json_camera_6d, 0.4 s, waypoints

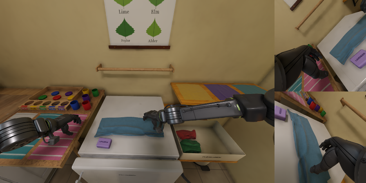R 72 191 546, -7 77 63, -64 -52 57, 66, tips 12 0 104, 18 79 105, 3 79 105, -11 79 102, -23 77 91. L -306 177 450, 3 71 71, -17 70 -70, 43, tips 12 -12 105, 18 -67 106, 3 -68 105, -11 -68 102, -23 -70 92. Base. Head 0 34. Camera 663, 0 -82 -57
{"right": {"position": [0.072, 0.191, 0.546], "rotation": [-0.763, 0.368, -0.531, -0.643, -0.517, 0.565], "gripper": 0.066, "thumb": [0.012, 0.000, 0.104], "index": [0.018, 0.079, 0.105], "middle": [0.003, 0.079, 0.105], "ring": [-0.011, 0.079, 0.102], "little": [-0.023, 0.077, 0.091]}, "left": {"position": [-0.306, 0.177, 0.450], "rotation": [0.985, 0.101, -0.137, -0.169, 0.698, -0.696], "gripper": 0.043, "thumb": [0.012, -0.012, 0.105], "index": [0.018, -0.067, 0.106], "middle": [0.003, -0.068, 0.105], "ring": [-0.011, -0.068, 0.102], "little": [-0.023, -0.070, 0.092]}, "base": [0.000, 0.000, 0.000], "head": [-0.001, 0.600]}

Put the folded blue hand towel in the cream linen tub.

{"right": {"position": [0.041, 0.188, 0.559], "rotation": [-0.606, 0.456, -0.651, -0.793, -0.409, 0.451], "gripper": 0.067, "thumb": [0.012, -0.001, 0.104], "index": [0.018, 0.079, 0.105], "middle": [0.003, 0.080, 0.105], "ring": [-0.011, 0.081, 0.102], "little": [-0.024, 0.081, 0.090]}, "left": {"position": [-0.305, 0.178, 0.451], "rotation": [0.985, 0.101, -0.137, -0.168, 0.698, -0.696], "gripper": 0.043, "thumb": [0.012, -0.011, 0.105], "index": [0.018, -0.067, 0.106], "middle": [0.003, -0.067, 0.105], "ring": [-0.011, -0.067, 0.103], "little": [-0.023, -0.070, 0.092]}, "base": [0.000, 0.000, 0.000], "head": [-0.001, 0.600]}
